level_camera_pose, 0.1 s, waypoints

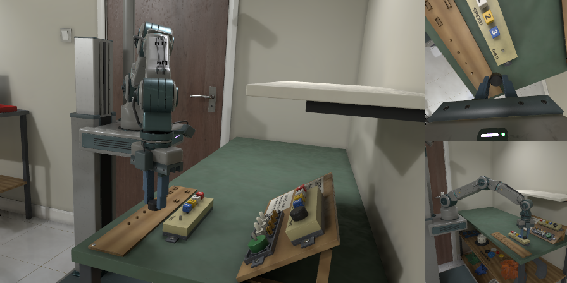R -108 277 679, 0 100 -1, 79 0 -62, 29. Base. Camera 1164, 1 20 98, 100 -6 0
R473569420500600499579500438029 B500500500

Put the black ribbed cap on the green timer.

R485572427501600500579499439019
